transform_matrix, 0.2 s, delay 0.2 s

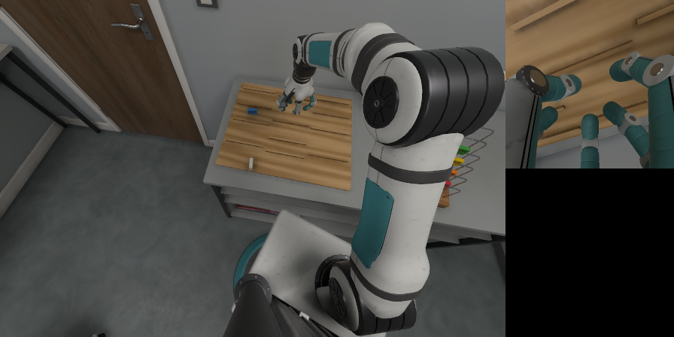R 568 353 146, 13 3 -99, 86 50 13, 31, tips 0 -27 147, 41 -13 147, 13 18 147, -13 18 147, -41 -13 147. Base. Camera -4 218 765, 37 21 -90, 49 -87 0
matrix: -0.496 0.859 0.130 0.568 0.868 0.496 0.034 0.353 -0.035 0.130 -0.991 0.146; gripper: 0.031; thumb: 0.000 -0.027 0.147; index: 0.041 -0.013 0.147; middle: 0.013 0.018 0.147; ring: -0.013 0.018 0.147; little: -0.041 -0.013 0.147
base: 0.000 0.000 0.000

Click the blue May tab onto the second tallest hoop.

matrix: -0.511 0.840 0.184 0.558 0.860 0.502 0.094 0.467 -0.014 0.206 -0.978 0.112; gripper: 0.032; middle: 0.013 0.018 0.148; ring: -0.013 0.018 0.148; little: -0.040 -0.013 0.147
